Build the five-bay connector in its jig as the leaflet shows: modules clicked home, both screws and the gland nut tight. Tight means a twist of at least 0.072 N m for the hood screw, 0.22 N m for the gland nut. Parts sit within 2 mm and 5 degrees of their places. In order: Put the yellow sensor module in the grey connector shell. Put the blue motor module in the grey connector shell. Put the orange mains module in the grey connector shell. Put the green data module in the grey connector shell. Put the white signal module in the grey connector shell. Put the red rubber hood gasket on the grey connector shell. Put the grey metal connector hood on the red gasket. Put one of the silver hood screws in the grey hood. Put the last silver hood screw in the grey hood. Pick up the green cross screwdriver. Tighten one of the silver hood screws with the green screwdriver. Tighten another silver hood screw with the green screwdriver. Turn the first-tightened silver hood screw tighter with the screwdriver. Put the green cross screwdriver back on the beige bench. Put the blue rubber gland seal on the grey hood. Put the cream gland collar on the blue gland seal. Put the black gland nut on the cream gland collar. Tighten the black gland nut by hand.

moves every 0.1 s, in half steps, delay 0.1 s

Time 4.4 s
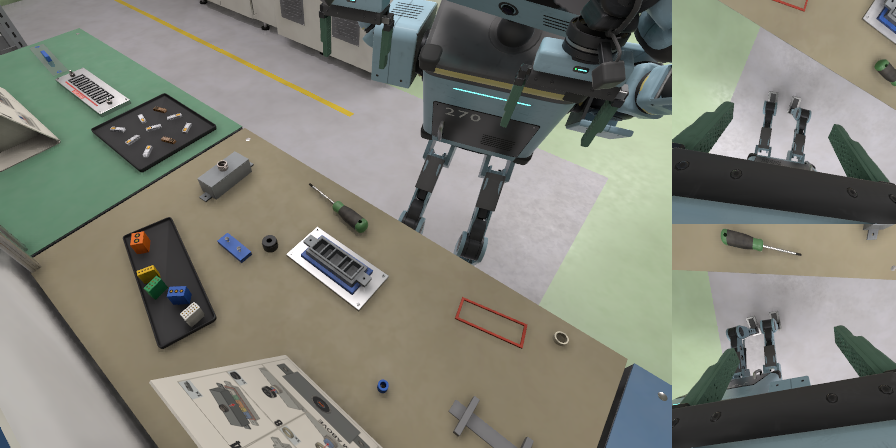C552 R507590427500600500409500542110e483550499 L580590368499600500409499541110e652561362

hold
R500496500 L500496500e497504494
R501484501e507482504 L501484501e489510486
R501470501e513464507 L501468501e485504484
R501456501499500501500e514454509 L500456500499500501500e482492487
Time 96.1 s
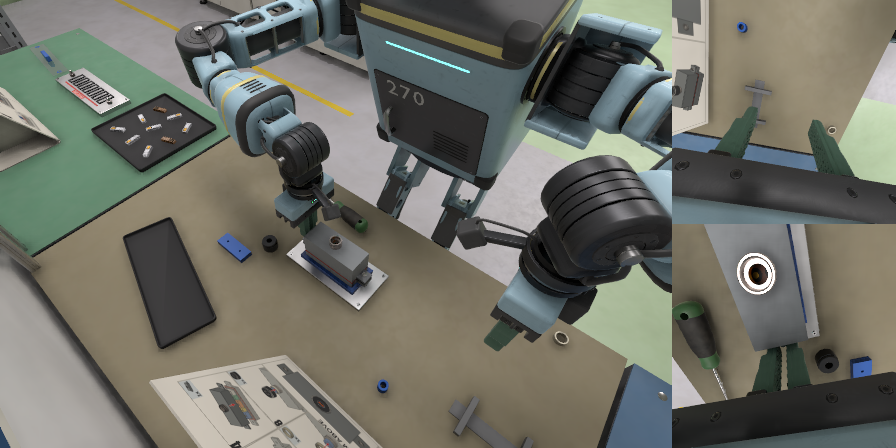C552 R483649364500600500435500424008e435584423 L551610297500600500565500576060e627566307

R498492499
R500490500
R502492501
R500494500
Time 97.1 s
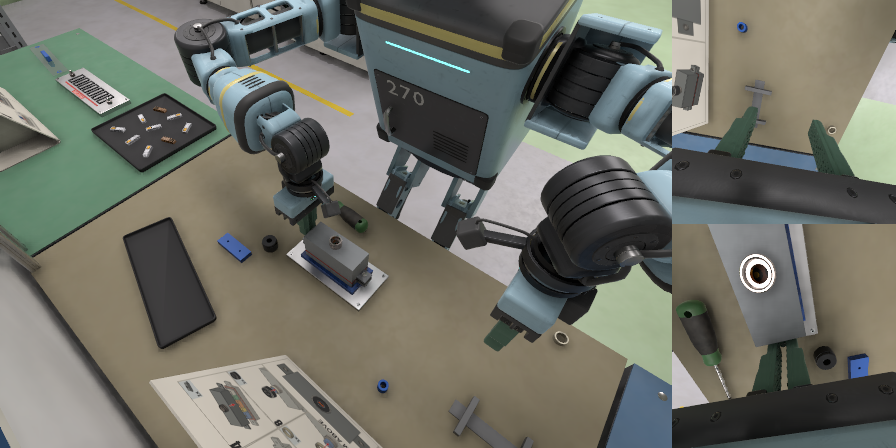C552 R483647363500600500435500424008e434583423 L551610297500600500565500576060e627566307

R500510500
R500510500
R500508500
R500508500
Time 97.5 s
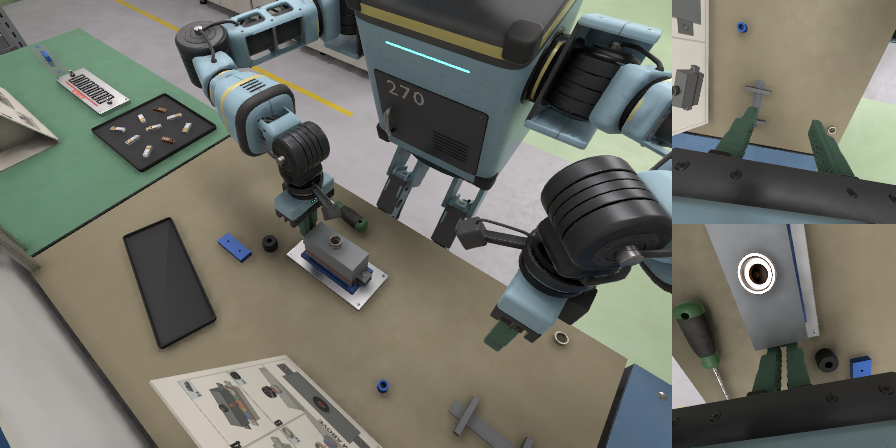C552 R483649364500600500435500424008e435584423 L551610297500600500565500576060e627566307

R500510500
R500510500
R500510500
R500508500
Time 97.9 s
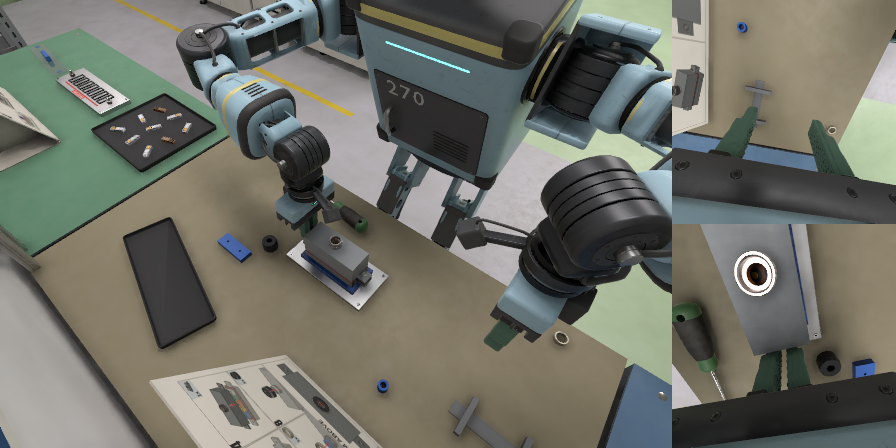C552 R483651364500600500435500424008e435586423 L551610297500600500565500576060e627566307

R500500500
hold
hold
hold
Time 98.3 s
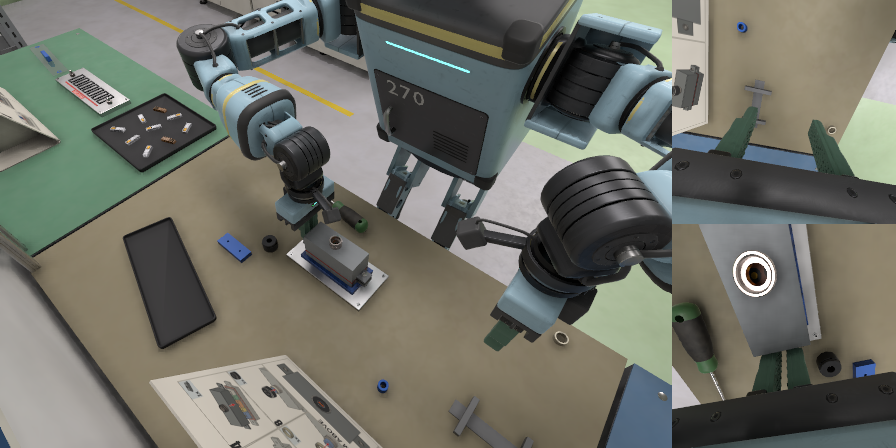C552 R483651364500600500435500424008e435586423 L551610297500600500565500576060e627566307

hold
hold
R500502500
hold
R499502502
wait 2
R498502499
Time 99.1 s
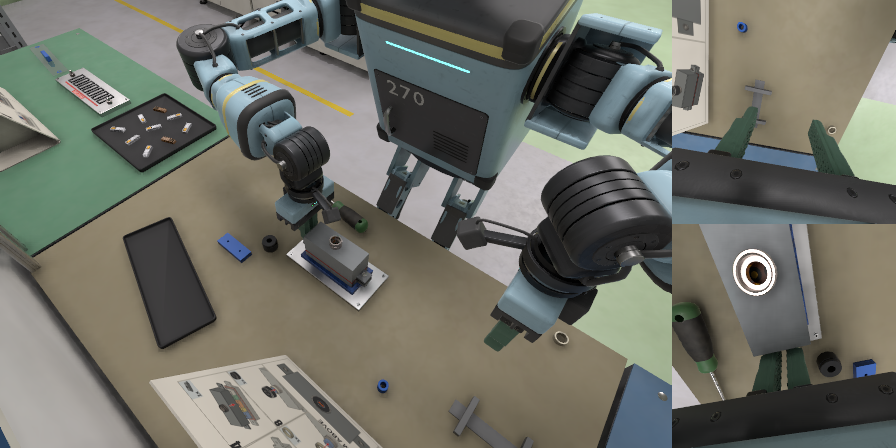C552 R483651364500600500435500424008e435586423 L551610297500600500565500576060e627566307

R501500498
R502500497
R501500498
R500500500
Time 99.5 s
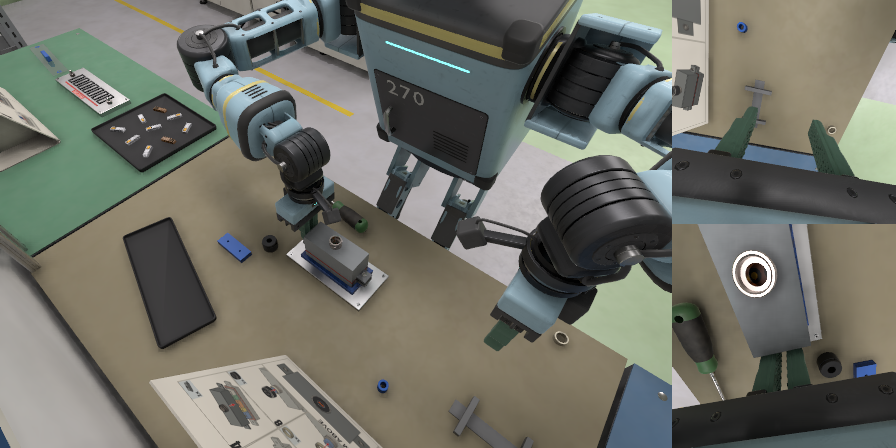C552 R483651364500600500435500424008e435586422 L551610297500600500565500576060e627566307

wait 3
R500502500
R500506500
R500508500
hold
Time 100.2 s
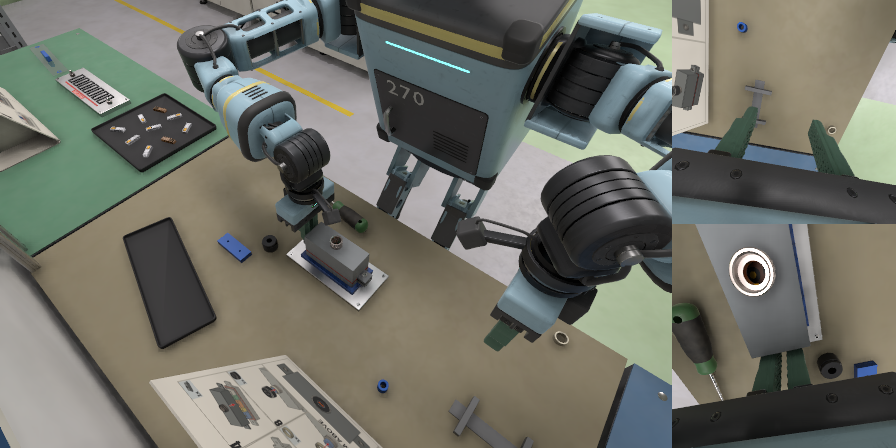C552 R483652364500600500435500424008e435586423 L551610297500600500565500576060e627566307

R500500500
hold
hold
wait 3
R500500500500500500514
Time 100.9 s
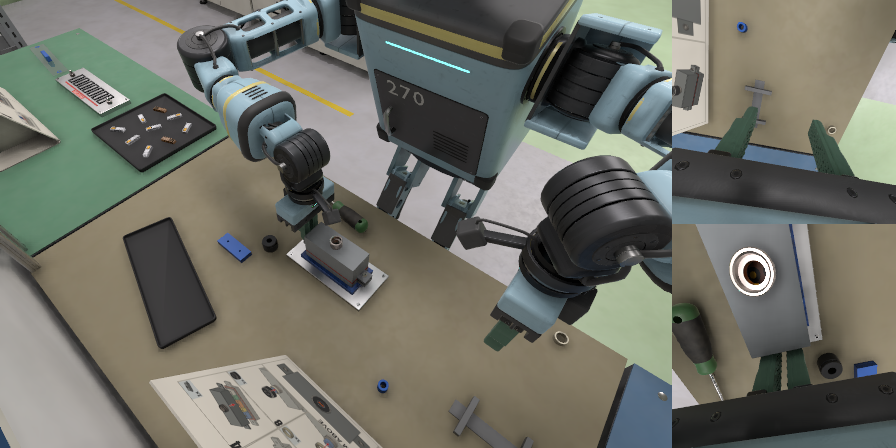C552 R483652364500600500435500424008e435586423 L551610297500600500565500576060e627566307

hold
hold
hold
R500496500
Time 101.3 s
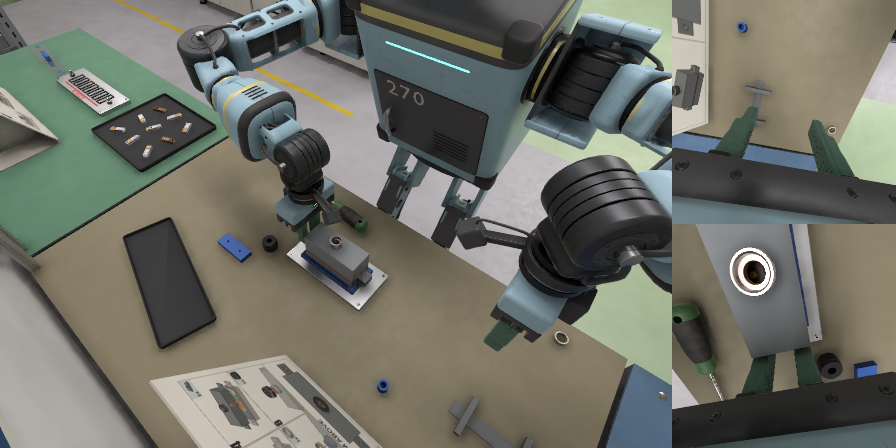C552 R483652364500600500435500424022e435586423 L551610297500600500565500576060e627566307

R500484500
R500466500
R500446500
R502434504
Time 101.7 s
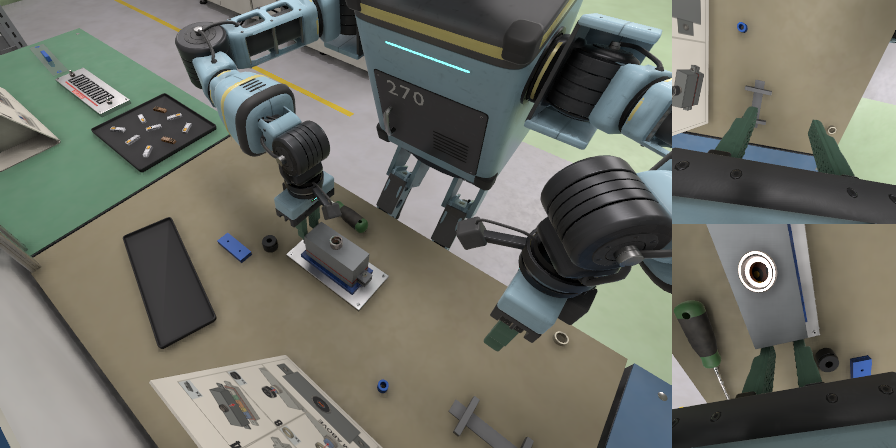C552 R483647364500600500435500424022e434585423 L551610297500600500565500576060e627566307

R509438512
R518458524500504500527
R531492541501506498500
R543522557501508498500e494506510
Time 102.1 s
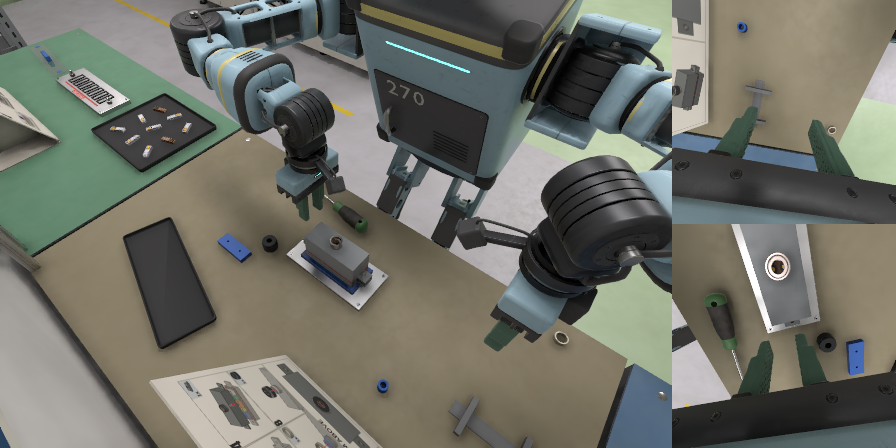C552 R486635368500600499433499426035e434579424 L551610297500600500565500576060e627566307

R548544565500510500500
R546554564500512500500
R544560560500512500500
R538554550500508500500
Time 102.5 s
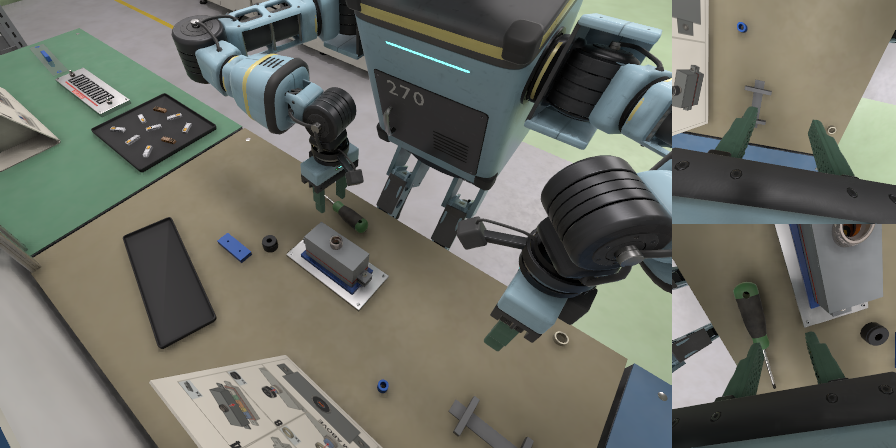C552 R496645382500600500428500431049e433583425 L551610297500600500565500576060e627566307

R526538534501506498500
R514522520
R505510507
R501504503500500500500
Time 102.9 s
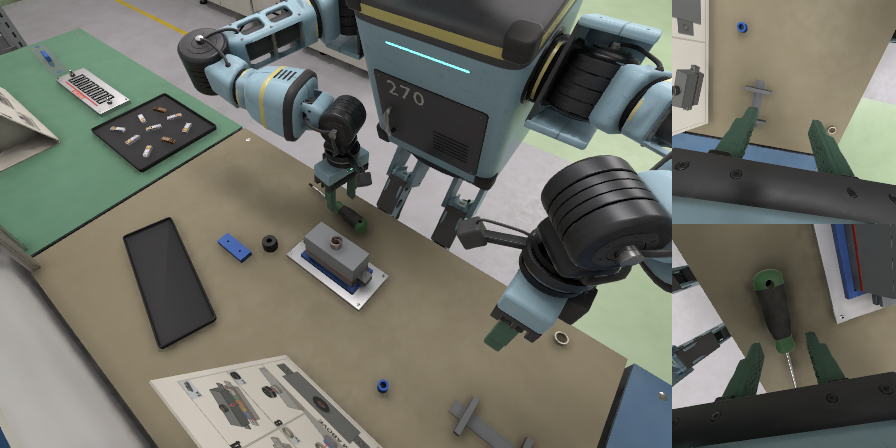C552 R500652388500600500425500434049e433589426 L551610297500600500565500576060e627566307

R500500500
hold
R500502500
R500512500
R501522503500502500500
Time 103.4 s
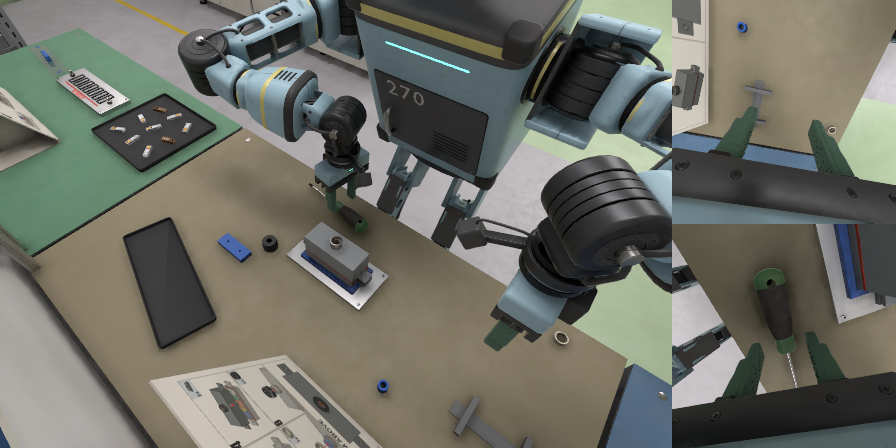C552 R501653388500600500425500434049e433590426 L551610297500600500565500576060e627566307

R501534503
R500538500
R500532500
R500520500
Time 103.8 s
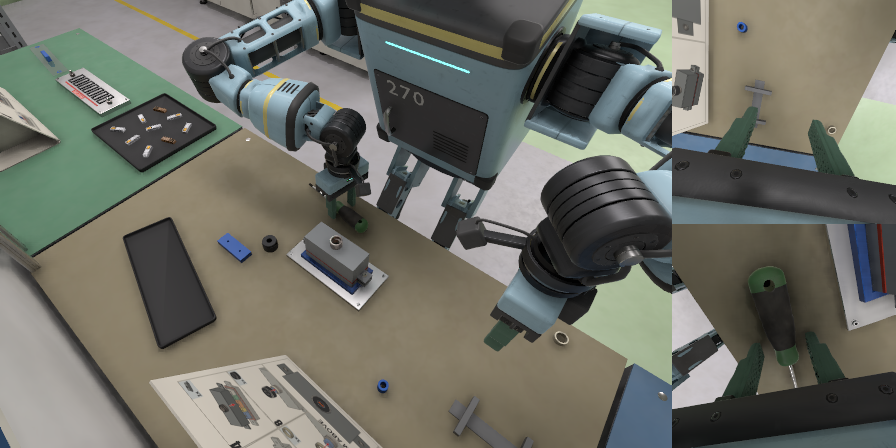C552 R501660389500600500424500435049e434594426 L551610297500600500565500576060e627566307

R500510500
R500502500499500502460
R500500500499500502460
R500500500500500500460
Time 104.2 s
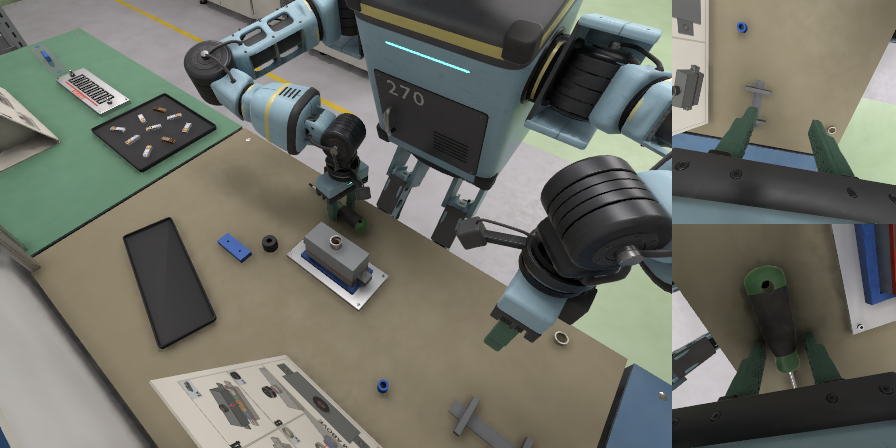C552 R501662389500600500424499435037e434595426 L551610297500600500565500576060e627566307

R500500500500500500470
hold
hold
R500494500
R500484500
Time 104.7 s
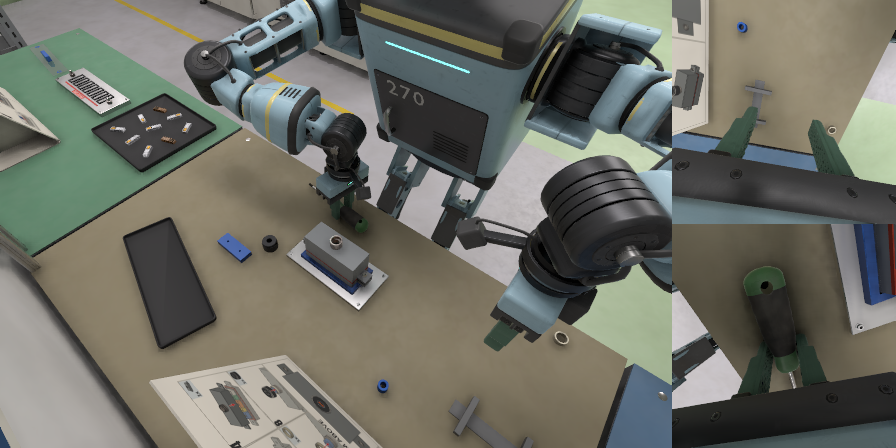C552 R501662389500600499424499435028e434595426 L551610297500600500565500576060e627566307

R500466500e498474496 L495496504502500501492
R500444500e496460495 L486486513506500506500
R499426495499500497500e493454500 L473470526512502512500
R497416485495500493500 L455450541518504517500
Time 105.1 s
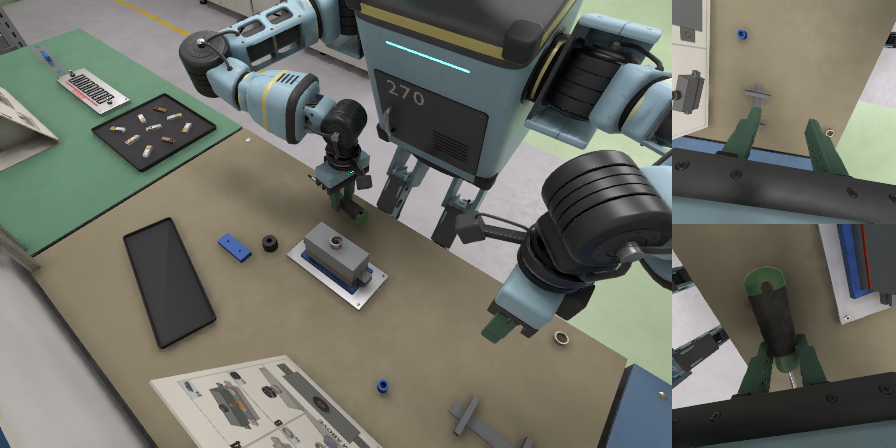C552 R501653389500600499424499435028e434590425 L549608298497600503565500576052e626566307

R493412473487498486500 L440436555524504523500
R487412455480496479500 L433434563526504527500
R483412442473496475500 L428436567526504527500
R483412434469496473500 L426438571528504528500e470484496
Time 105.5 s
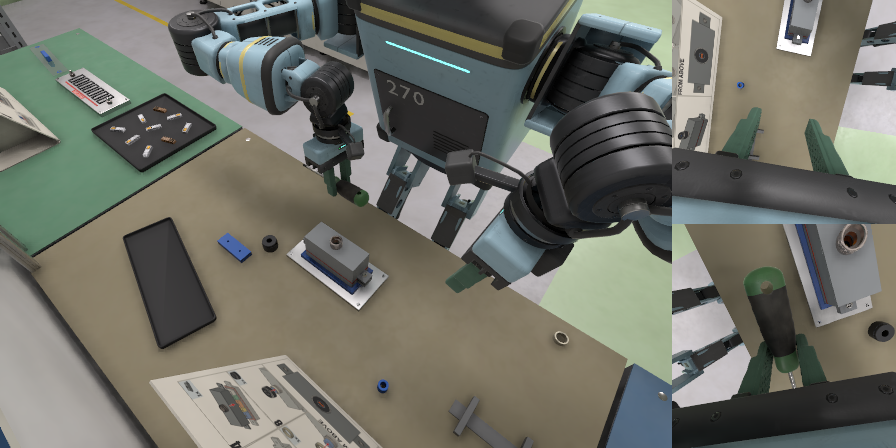C552 R499634381512599488426501433028e430582431 L536594310480596520567499574052e621564306

R482414432468496472500 L423440573530504529500
R480416431468496472500e488496537 L420442574529504531500
R479418430469496473500e491498527 L420452574527504530500
R479422430471498474500 L421466572524502526500
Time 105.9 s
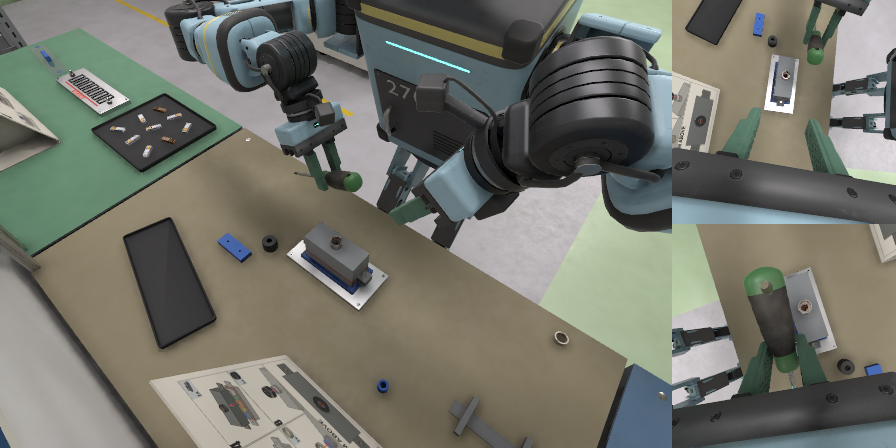C552 R495615366533588467428501431028e426580440 L518581326461583539570499572052e614561305

R481436441474498478500 L429486565520502521500
R486456457481498484500 L443506555514502515500
R492476474489500491500 L460522541507500508500
R497490489 L476524525502500504500
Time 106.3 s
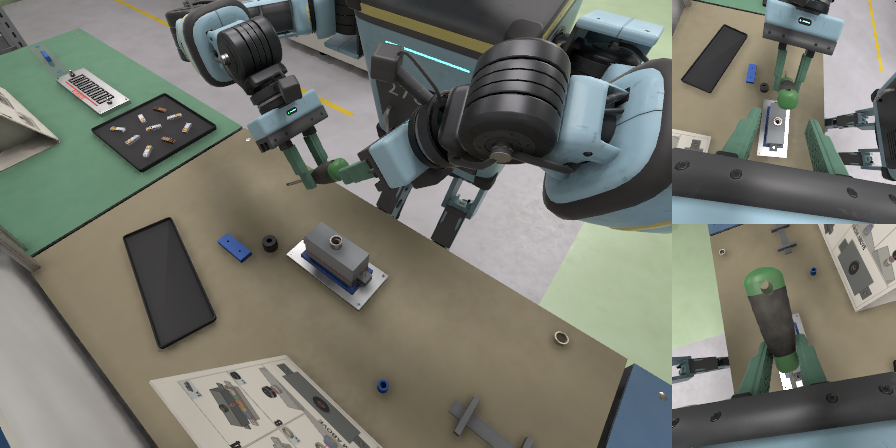C552 R491603354546576454429500429028e426582441 L504580339451572550571500570052e604564304

R499496497498500499500 L488518512e493498500
L494508506e497496501
hold
hold
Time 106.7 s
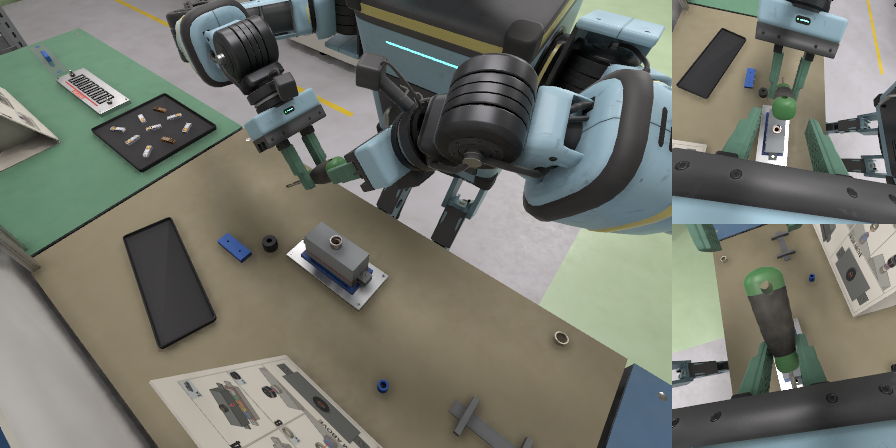C552 R491602353547575453429500430028e426582441 L501583342450571550571500570052e602565303

hold
L496504502
L492510507
L485516514500498500500
L480522518
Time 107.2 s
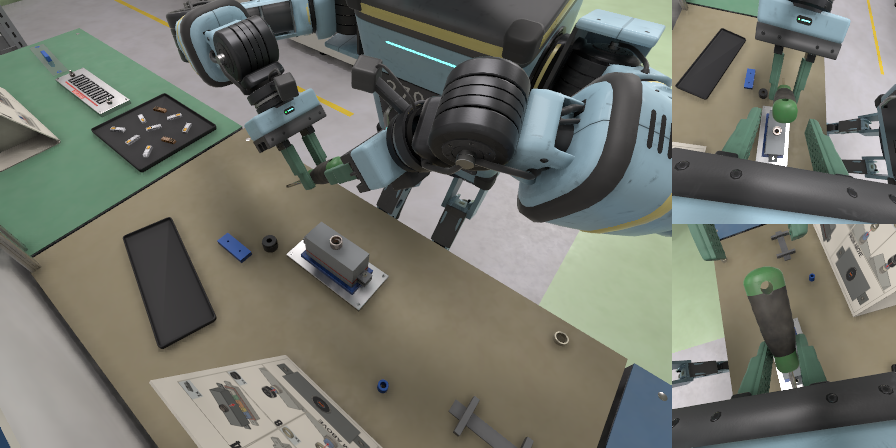C552 R491602353547575453429500430028e426582441 L500584343450571550571500571052e601565303

L476528521
L477532524
L477534524
L477532524
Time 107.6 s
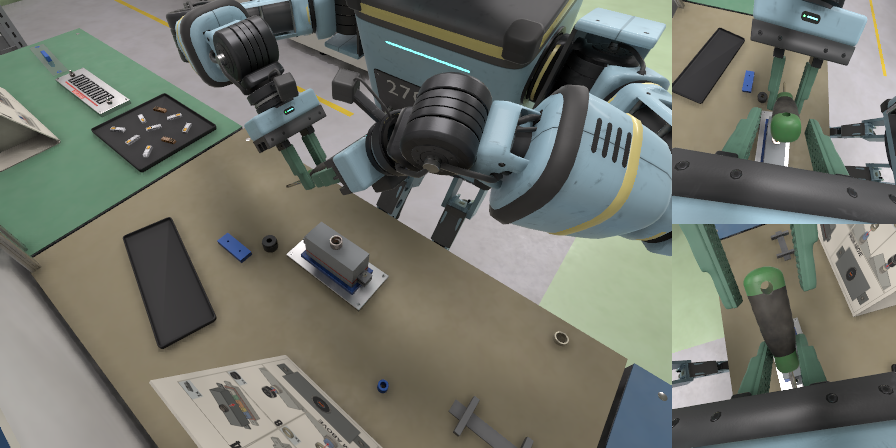C552 R491602353547575453429500430028e426582441 L495591347450571550570500571052e596567303

L482526519e483502502
L487518514
L494508506
hold
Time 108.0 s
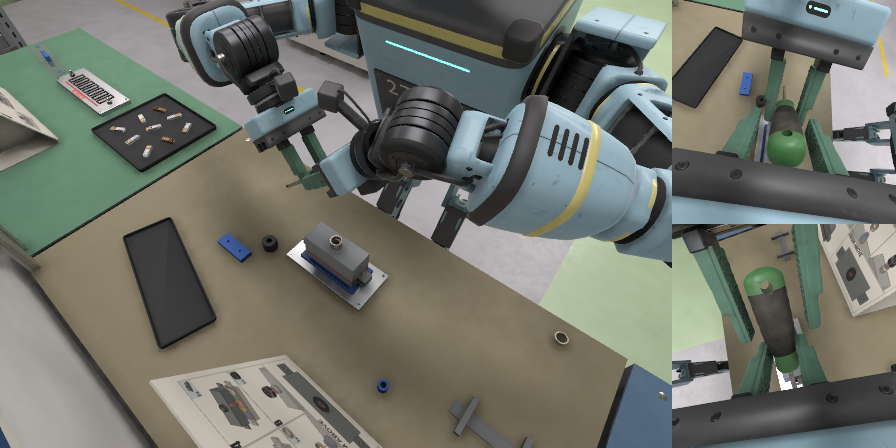C552 R491602353547575453429500430028e426582441 L491596351450571550571500571052e592568303

hold
L500500500500500500460
L500500500500500500460
L500500500500500500460
L499500497499500502467
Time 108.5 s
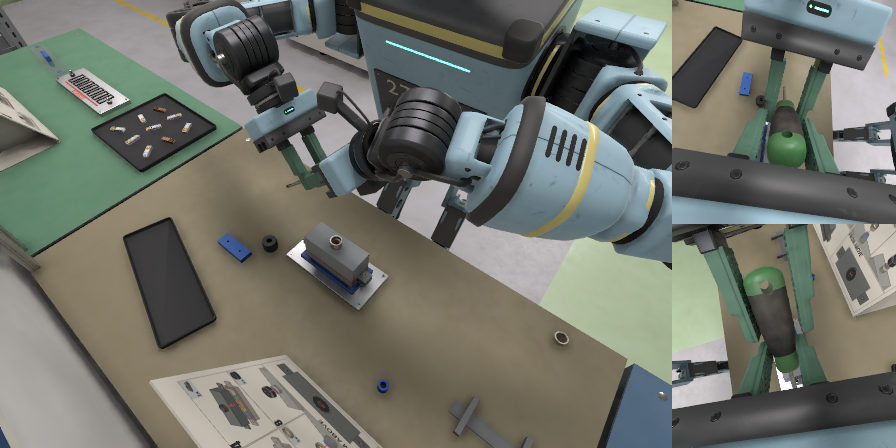C552 R491602353546575453429500430028e426582441 L491596351450571550571500571034e592568303

R503500502
hold
hold
hold
R502500501500498500521
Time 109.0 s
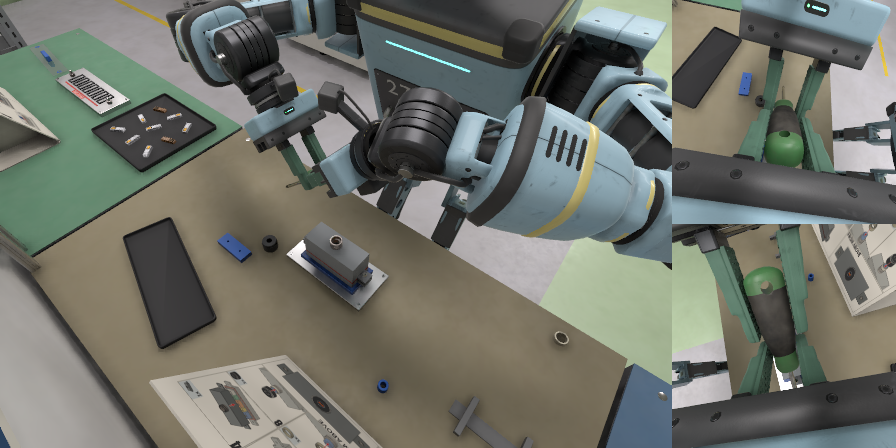C552 R491602353546575453429500430028e426582441 L491596351450571550571500571033e592568303

hold
hold
hold
R497496505
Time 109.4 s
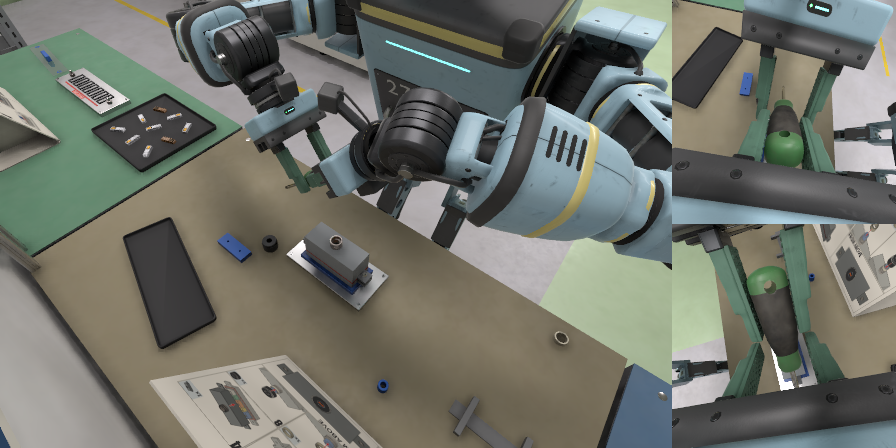C552 R491602353546575453429500430049e426582441 L491596351450571549571501571033e592568303

R492486509
R483472518
R471456530
R457446538 L502500501503494495500
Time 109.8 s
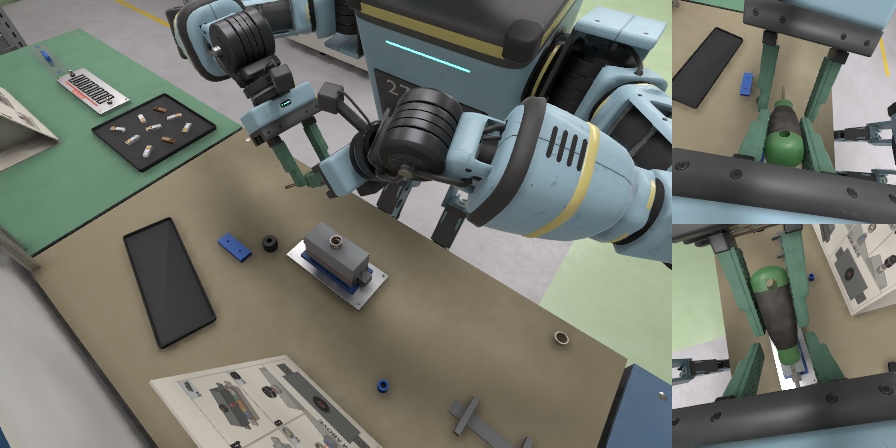C552 R489599355546575453429500429049e425581444 L491596351450571549571501571033e592568303

R440448539 L504498498506482485500
R424454539e490480557 L508498493512466472500
R412460539 L513498489518448457500
R405470540 L519498488521434448500e497442512
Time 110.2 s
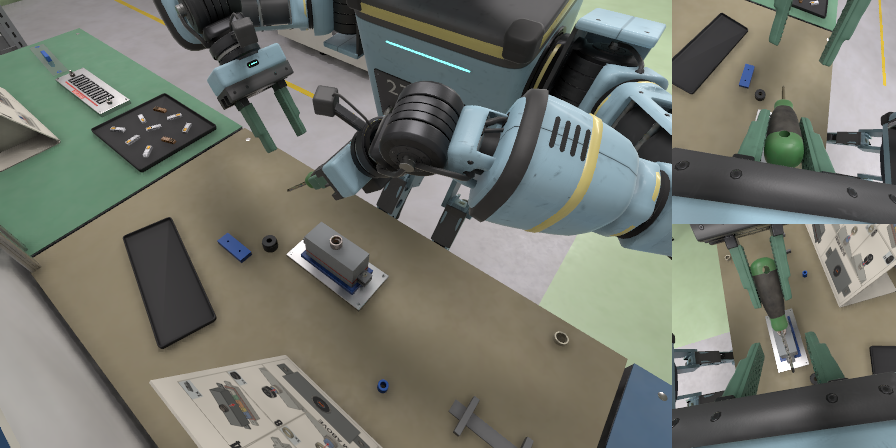C552 R477588363546575453429500430049e422577454 L492596350451574546560490580033e592565304

R402480540 L521496487522426443500
R400490541 L521496487519422444500
R400498541 L521498487518418446500
R402506540e502504540 L522500485514414448500e493442524
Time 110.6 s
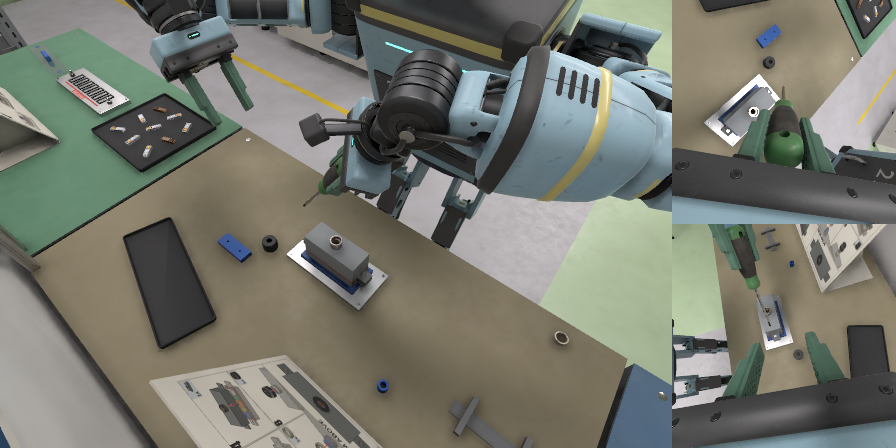C552 R455583372546575453429499429049e421577466 L496595348461585536501462592033e592553307

R409512537e502502536 L523500484512412451500e494438526
R426514531e502504524 L523498484507410456500e493442528
R451514520e501504514 L522500485504408458500e490446529
R474508508 L523502484502406462500e488448532
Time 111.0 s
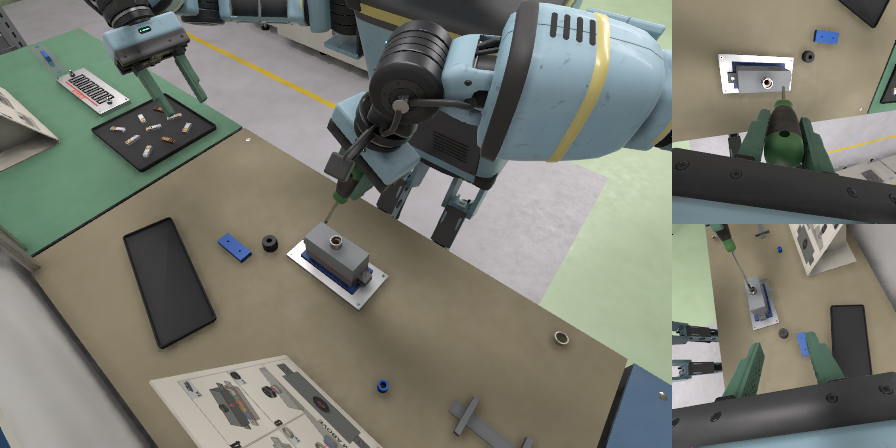C552 R435585379546575453429500429049e422578473 L501595344475594523432465565033e590541312

L523502484500406465500
R498500499500500500500 L522502485495406469500e487470522
R500498500 L522502485492408474500e486486513
L520508486490414478500e488490509
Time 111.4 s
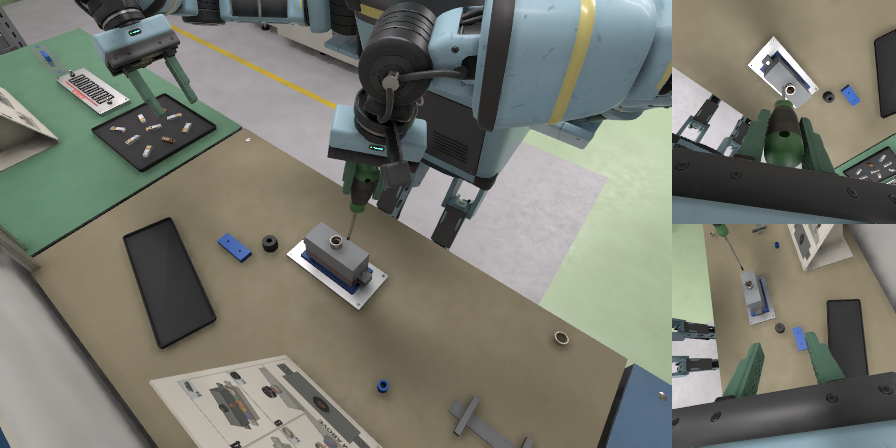C552 R432586380546575453429500429049e422578474 L507596341489599510401489503033e587531318

L518520489491426483500e485486514
L511534493494446487500
L506548497495470493500
L503550499
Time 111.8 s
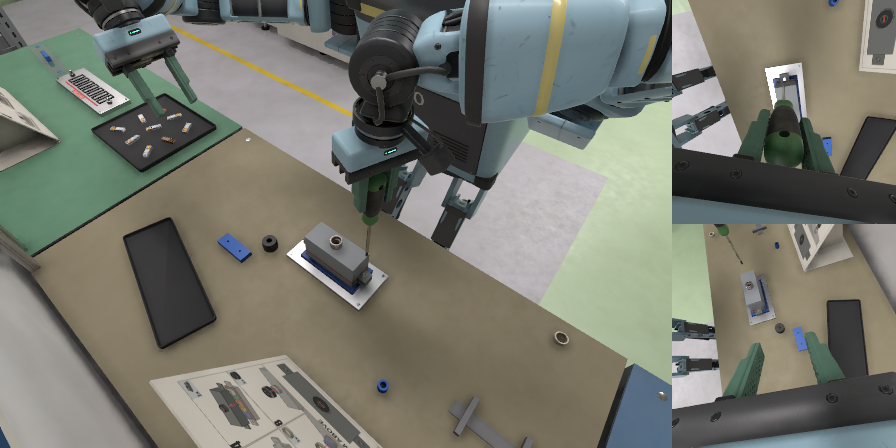C552 R432586381546575453429500429049e422578474 L510600339500600501413500451033e584529320

L501538498499498502500
L501524498
hold
hold
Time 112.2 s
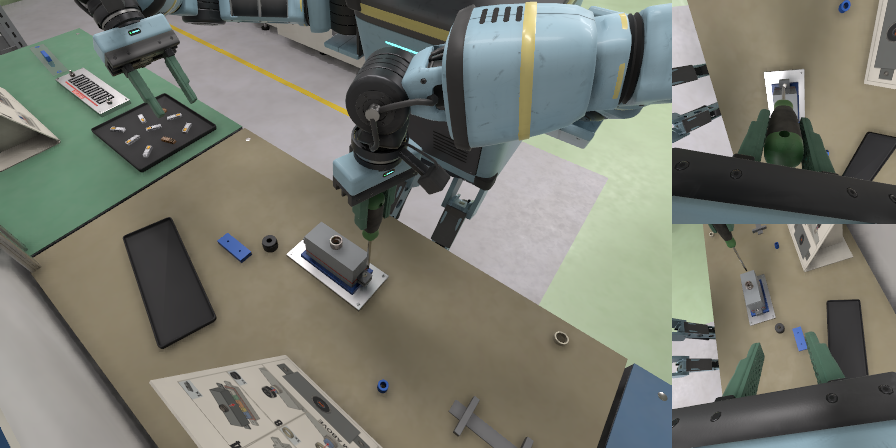C552 R432586380546575453429500429049e422578474 L511609338500600500416500446033e582532319

hold
hold
L500500500500498500500
L497504501
L495508501
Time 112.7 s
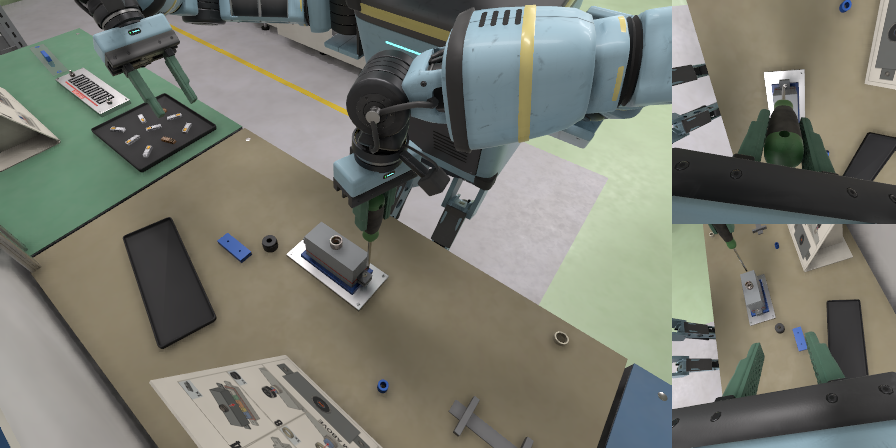C552 R432586381546575453429500429049e422578474 L511609338500600500416500446033e582532319

L495508501
L494508503
L496510502
L500512500
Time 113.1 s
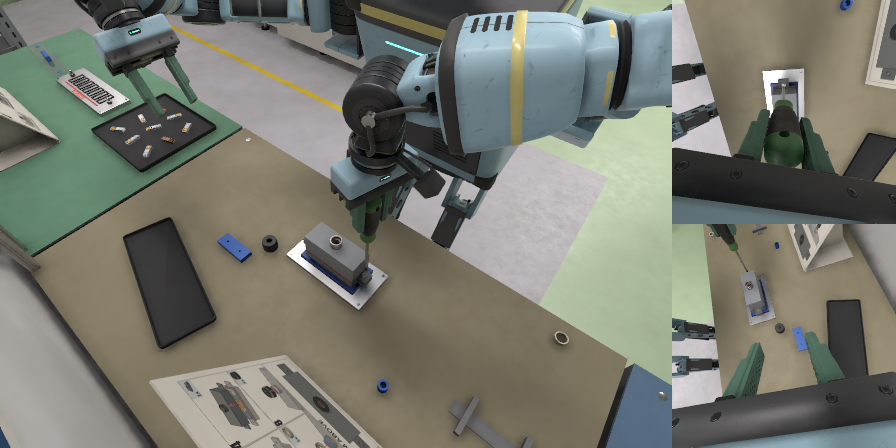C552 R432586381546575453429500429049e422578474 L510611339500600500416500446033e581532319

L503510499
L501510498
L501510498
L501510498
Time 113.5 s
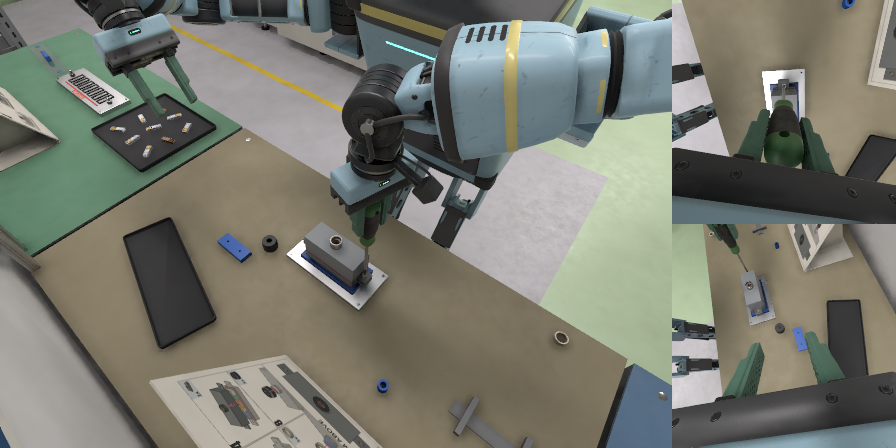C552 R432586381546575453429500429049e422578474 L510613338500600500416500446033e580534319

L501506498e498496503
hold
hold
hold
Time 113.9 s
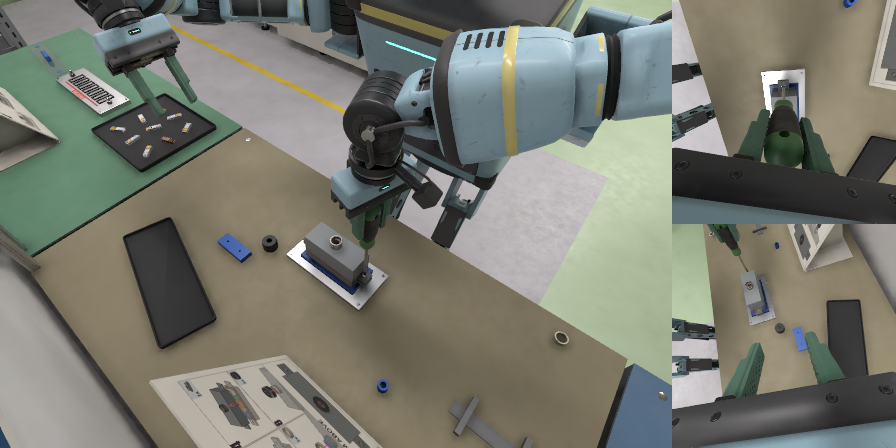C552 R432586381546575453429500429049e422578474 L510614338500600501416500446033e580533319

hold
L501496498
L503496499
L504498498
L504502498
L504504498
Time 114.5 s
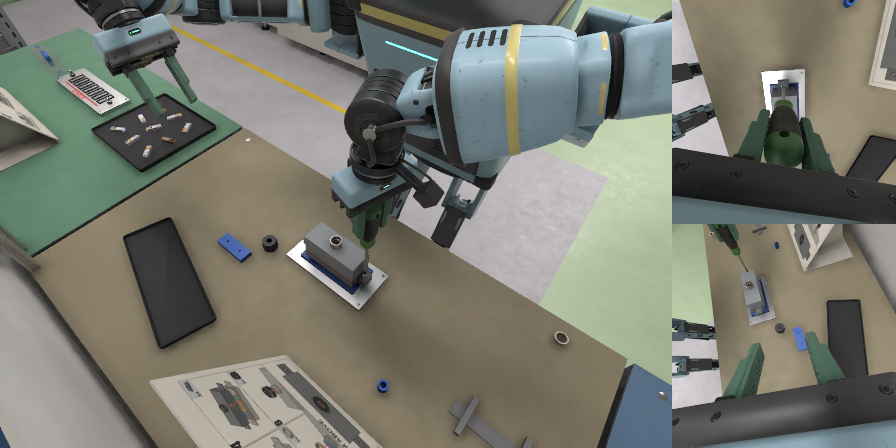C552 R432586381546575453429500429049e422578474 L510614338499600501416500446033e581533319

L503508499
L503508499
L500500500500500500500
L501500498498500499500
